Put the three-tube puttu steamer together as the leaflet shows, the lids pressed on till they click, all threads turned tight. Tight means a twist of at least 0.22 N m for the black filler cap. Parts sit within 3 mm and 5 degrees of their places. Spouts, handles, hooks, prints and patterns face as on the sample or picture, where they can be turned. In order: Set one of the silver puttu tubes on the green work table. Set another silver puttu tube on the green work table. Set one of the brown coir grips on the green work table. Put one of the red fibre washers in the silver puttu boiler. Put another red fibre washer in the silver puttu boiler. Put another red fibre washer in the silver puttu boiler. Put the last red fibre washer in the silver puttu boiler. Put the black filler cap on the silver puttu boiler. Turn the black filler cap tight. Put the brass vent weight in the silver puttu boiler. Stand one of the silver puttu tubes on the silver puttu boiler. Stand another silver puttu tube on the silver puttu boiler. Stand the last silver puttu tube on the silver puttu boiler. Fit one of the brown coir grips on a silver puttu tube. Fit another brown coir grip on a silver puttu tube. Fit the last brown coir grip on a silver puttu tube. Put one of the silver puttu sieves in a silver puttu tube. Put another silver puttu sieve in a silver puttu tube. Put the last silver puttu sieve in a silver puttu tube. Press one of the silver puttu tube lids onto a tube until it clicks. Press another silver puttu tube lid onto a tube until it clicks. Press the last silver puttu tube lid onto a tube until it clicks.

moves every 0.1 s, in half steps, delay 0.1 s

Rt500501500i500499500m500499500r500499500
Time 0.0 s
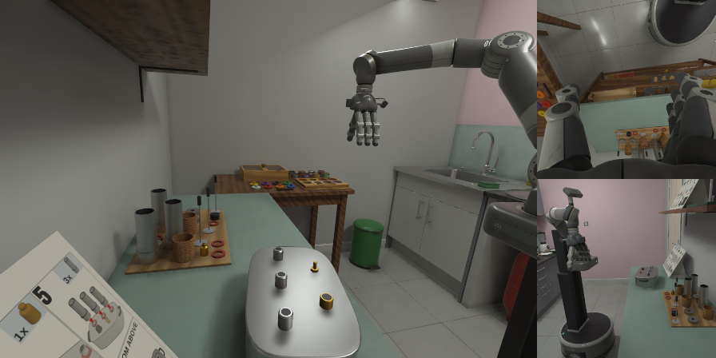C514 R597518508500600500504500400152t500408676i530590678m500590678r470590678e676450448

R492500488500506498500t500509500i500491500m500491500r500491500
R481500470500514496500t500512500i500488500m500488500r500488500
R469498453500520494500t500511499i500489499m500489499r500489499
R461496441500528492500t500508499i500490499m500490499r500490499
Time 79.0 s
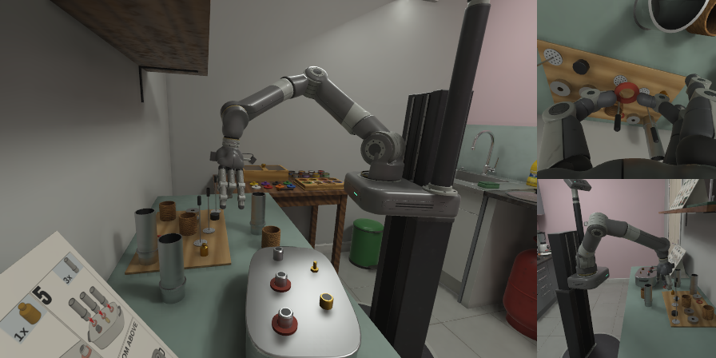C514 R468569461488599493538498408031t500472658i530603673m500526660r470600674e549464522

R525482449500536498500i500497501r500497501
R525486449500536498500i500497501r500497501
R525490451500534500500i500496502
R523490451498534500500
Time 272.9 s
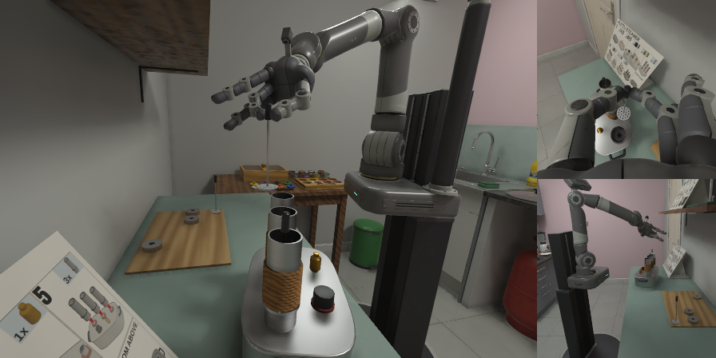C514 R506498372468555423408500538007t500485675i530603674m500514678r470594676e606426475

R530520457
R516512478
hold
hold
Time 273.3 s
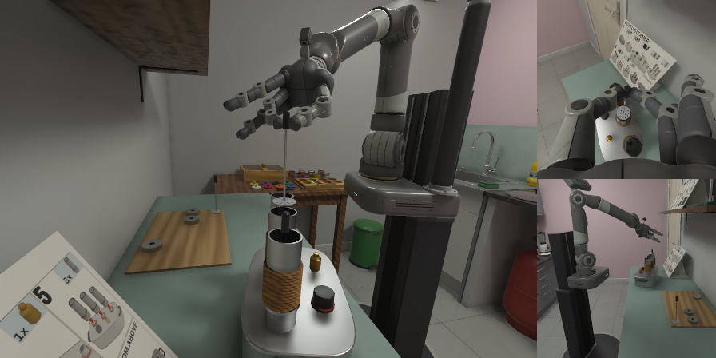C514 R512502362468555423408500538006t500485675i530602674m500514678r470594676e605426473

R500500500
hold
hold
hold
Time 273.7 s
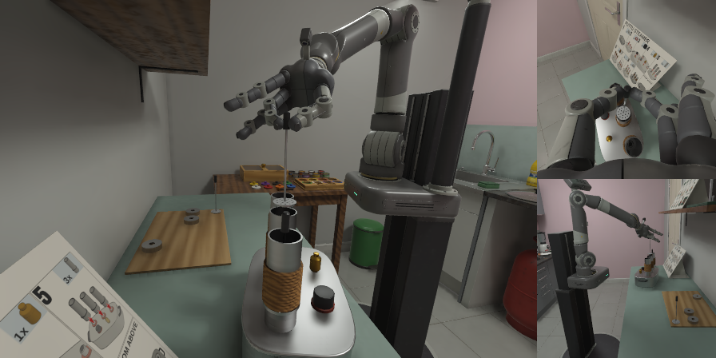C514 R512502362468555422408500538007t500485675i530602674m500514678r470594676e605426473

hold
R500506500
R498512500
R498514500
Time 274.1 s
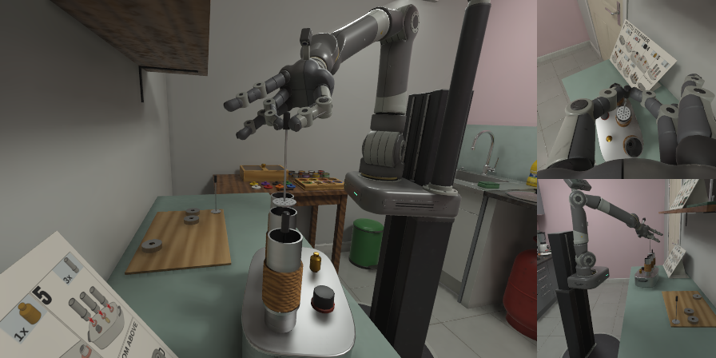C514 R512502362468555422407500538007t500485675i530602674m500514678r470594676e605426473

R500514500
R500514500
R500514500
R500514500
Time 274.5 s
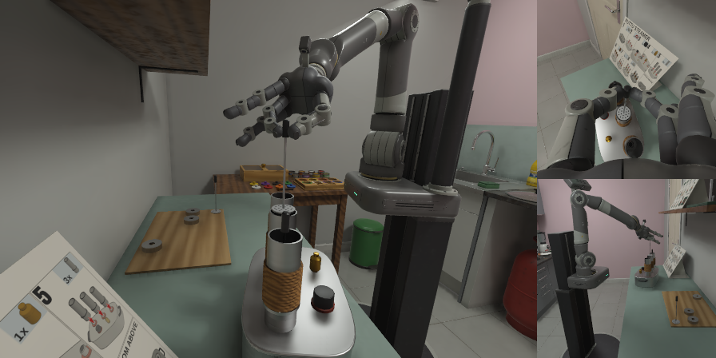C514 R512506362468555422408500538007t500485675i530602674m500514678r470594676e604426472

R500516500
R500524502
R500536502
R502548500500500502500
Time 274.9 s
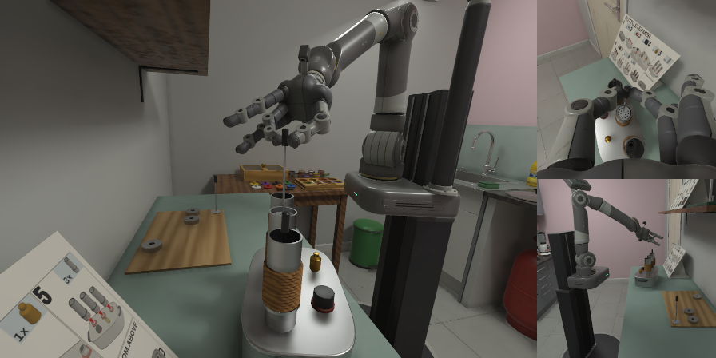C514 R512510362468555422407500538007t500485675i530602674m500514678r470594676e603426470

R502558500
R502562500
R500560500
R502554502500502502500
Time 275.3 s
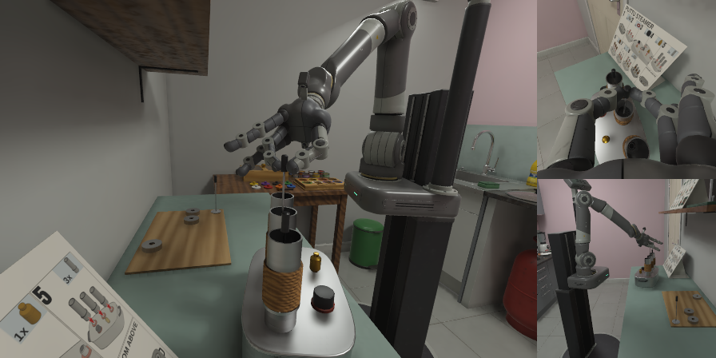C514 R512522362468555423407499538007t500485675i530602674m500514678r470594676e598427465

R502548502
R502540500
R500534500
R502528500
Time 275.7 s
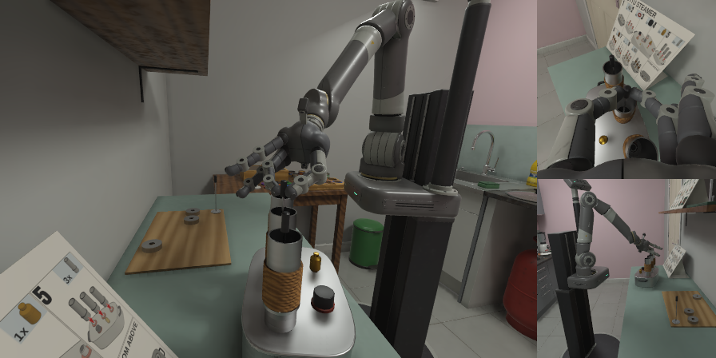C514 R512533362467554423408499539007t500485675i530602674m500514678r470594676e593428459

R502520500
hold
hold
R500500502
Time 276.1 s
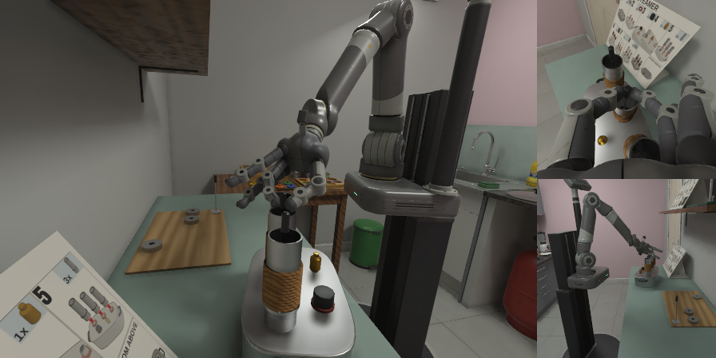C514 R513538362467554423408499539006t500485675i530602674m500514678r470594676e591429456

hold
Rt500507497i500504497m500488495
Rt500502499i500502499m500496499
Rt500499500i500501500m500501500
Rt500498500m500502500
Rt500497500m500503500
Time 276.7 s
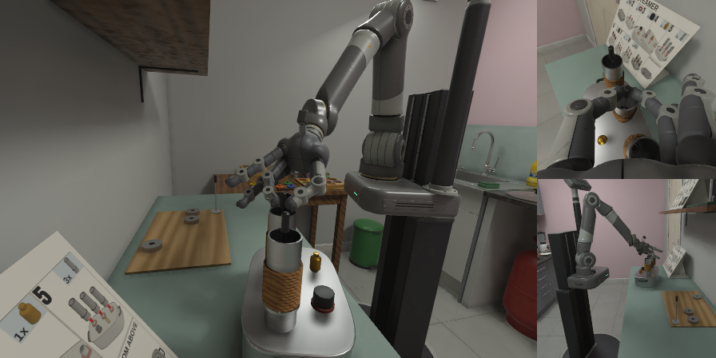C514 R513538362467554423408499539009t500483676i530602674m500515678r470594676e591429456

Rt500496500i500499500m500504500
Rt500494500i500511493m500505500r500513493
Ri500517488r500522488
Ri500517488
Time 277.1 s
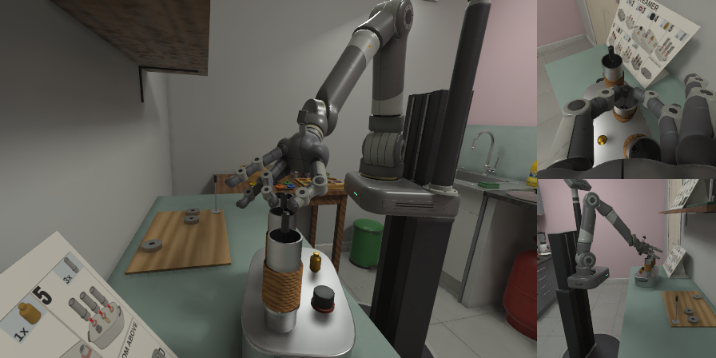C514 R513538362467554423408499539017t500480676i530604673m500519678r470596675e591429456

Ri500511491r500513492
R500496500i500509493r500511492
R500480500i500505496r500509493
R500462502i500504496
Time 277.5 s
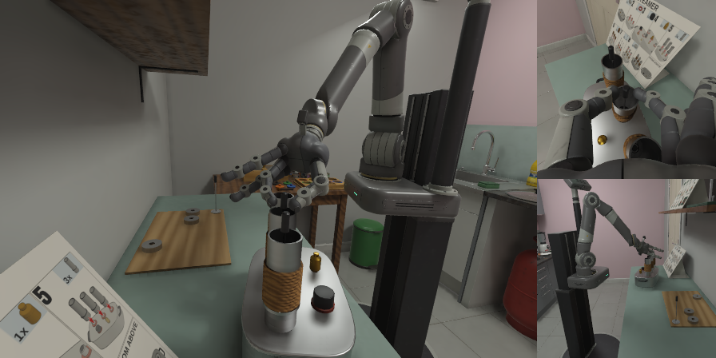C514 R513537362467554423408499539022t500476676i530620661m500522678r470618662e591429456

R501454506r500502498
R501456514
R499468532
R495478553r500503497
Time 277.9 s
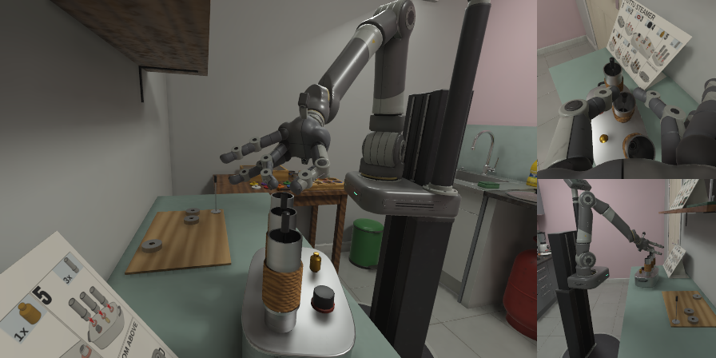C514 R513528364467554423408499539022t500476676i530624658m500522678r470623659e596427463

R491484575
R487490590
R484496596
R478500601
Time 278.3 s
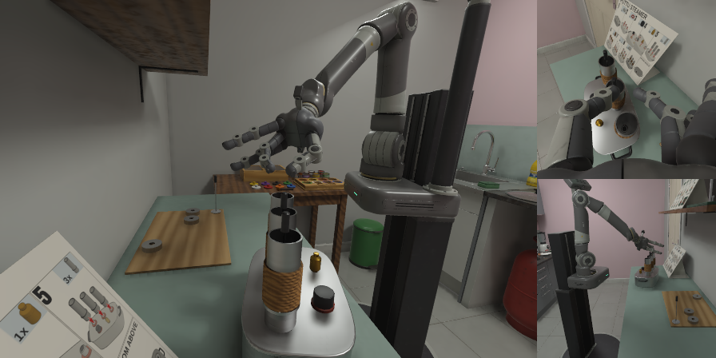C514 R511524379467554423408498539022t500476676i530624657m500522678r470622659e602426471

R474504603500498500500
R470506602500496500500
R466510600500496498500
R462514598502494498500
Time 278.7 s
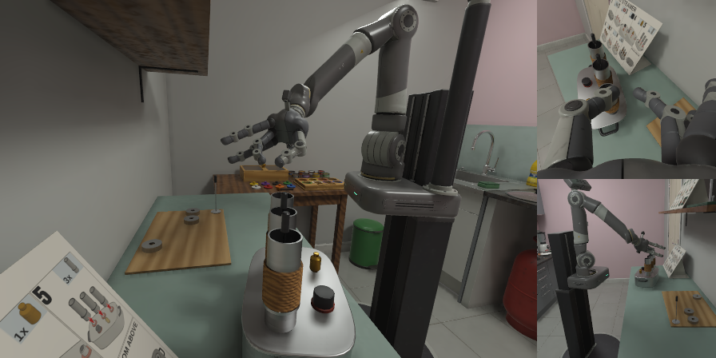C514 R506525402467554422407498538022t500476676i530624657m500522678r470622659e603426474

R458516599502494500500
R458518599500494500500
R457518597500494500500e424514465
R455518595500494500500e414520464
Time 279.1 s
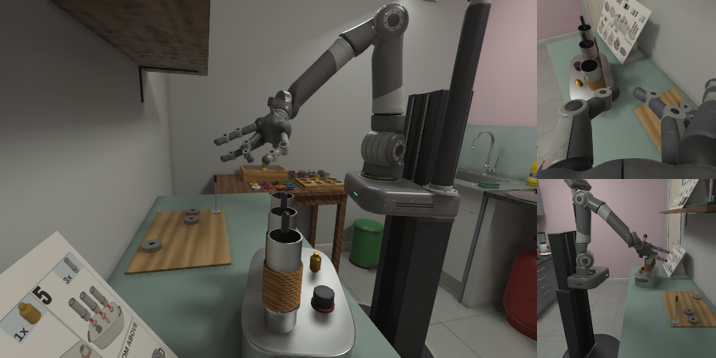C514 R497528424471554421406499534022t500476676i530624657m500522678r470622659e593427470

R455518591500492500500
R453520595500494498500
R453522595500494498500
R453520593500494500500
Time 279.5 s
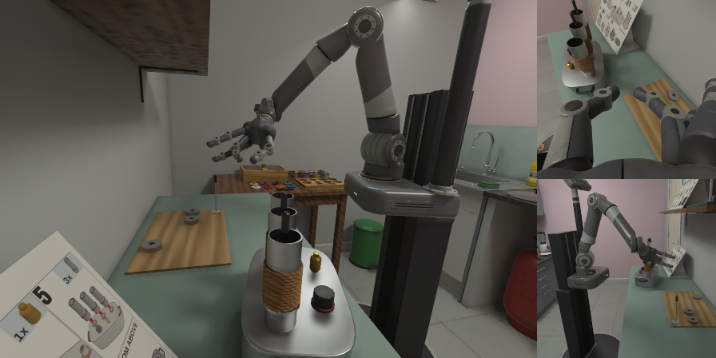C514 R487532445476554420404499529022t500476676i530624657m500522678r470622659e573433465

R453520593500494500500
R453520593500494500500
R453518593500494500500
R453516593500494500500
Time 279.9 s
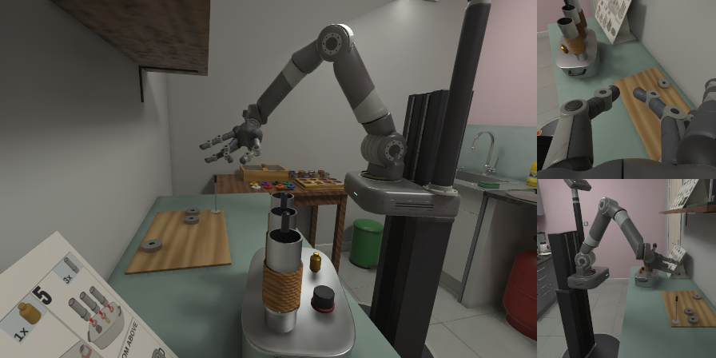C514 R477537467480554419403500523022t500476676i530624657m500522678r470622659e553442471

R451516593500494500500e435556555
R451516591500494500500e442560558
R448520588500496500500e448566563
R446526586500496502500e452572567
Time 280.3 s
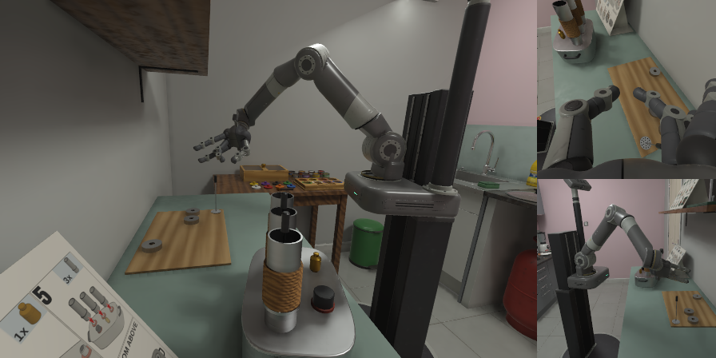C514 R466540487485555418402500518022t500476676i530624657m500522678r470622659e539455484

R447532576500496502500e456574563
R450536563500498500500
R459534548500498500500
R467530535
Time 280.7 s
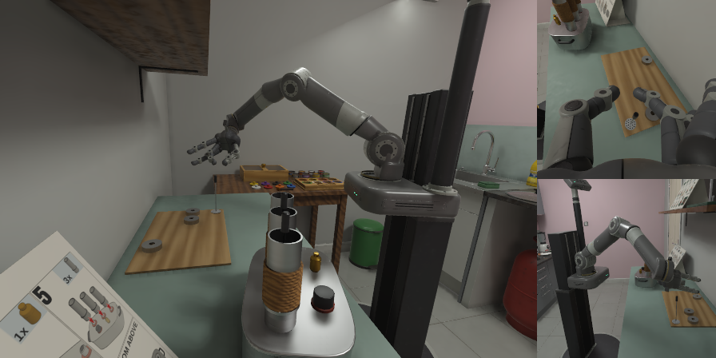C514 R455547505489555417401500514022t500476676i530624657m500522678r470622659e529472498

R482518520500500502500
R494504505
hold
hold
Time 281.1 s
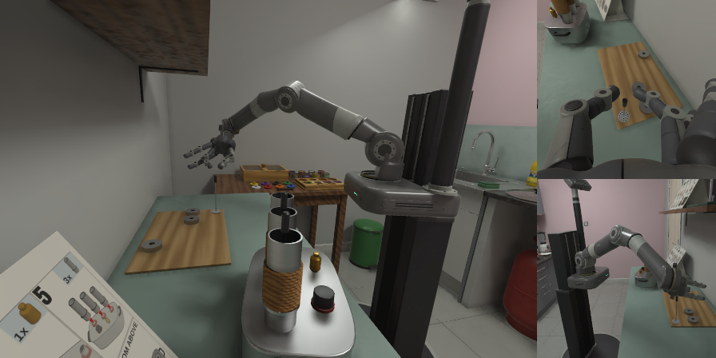C514 R450551510490554417401500513022t500476676i530624657m500522678r470622659e526480504

R500520498t500498500m500502500
R500538498
R498544498
R498540500
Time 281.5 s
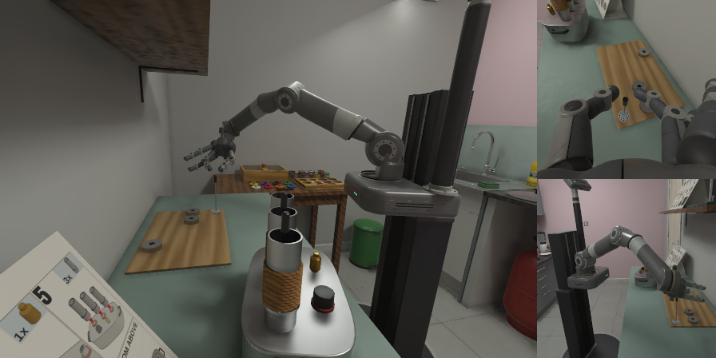C514 R450555509489554417401500513025t500475676i530624657m500523678r470622659e525482504

R502536500
R502532500
R500524500
R500518500e493512495
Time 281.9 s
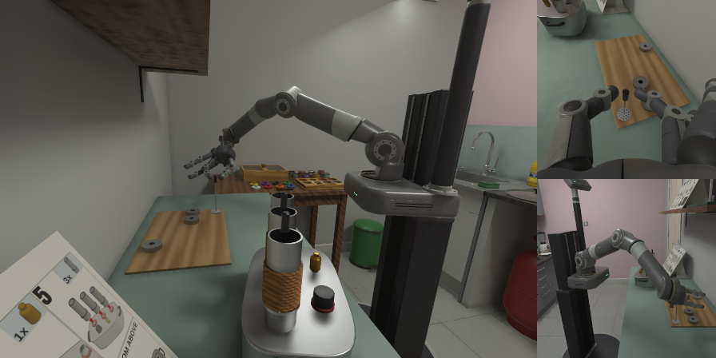C514 R450564509489554417401500513026t500474676i530624657m500524678r470622659e523486505

R500510500
hold
hold
Rt500504500m500496500r500502498
Rt500508500m500493500
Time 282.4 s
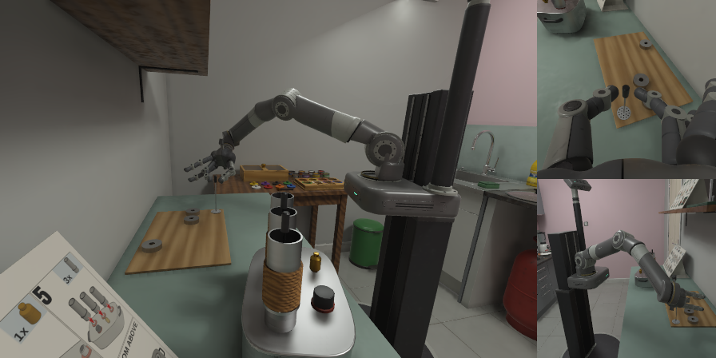C514 R450566510489554417401500513026t500474676i530624657m500524678r470622659e523488504

Rt500503499i500499501m500495498
Rt500502500i500501500m500497500r500503497
Rt500505500m500496500
Rt500504500m500497501
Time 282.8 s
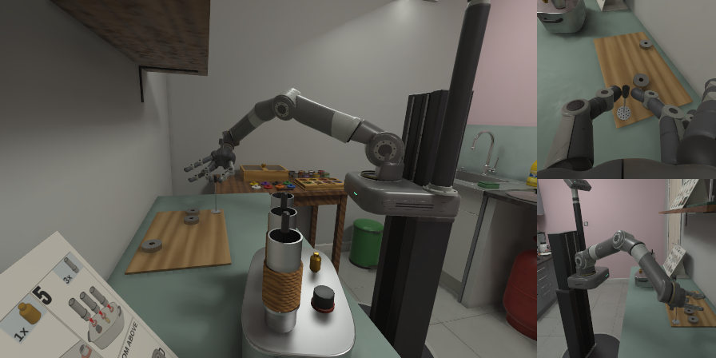C514 R450566509489554417401500513015t500479675i530624657m500518677r470621660e523488504

Rt500504500m500496500
Rm500497499
Rt500505498i500499501m500491496r500501499
Rt500509496i500495505m500486494r500497503
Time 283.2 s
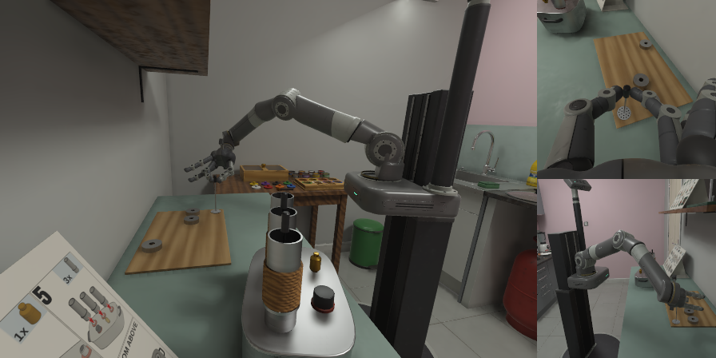C514 R450566509489554417401500513010t500482676i530623659m500515678r470621660e523488504

Rt500510496i500491507m500486494r500493505
Ri500491507m500486494r500492506
R500498500i500492506r500492506
R500488500i500492505r500492505
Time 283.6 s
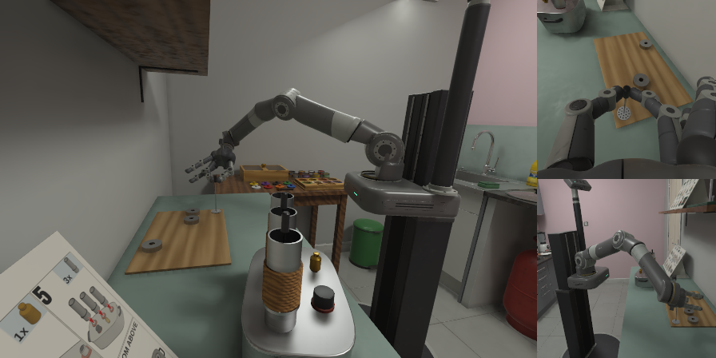C514 R450566509489554417401500513007t500484675i530615665m500514677r470614666e523488504

R500474500i500492505r500493505
R500460500i500493505m500486495
R502450500i500492505r500496502
R500446500i500495503r500501499
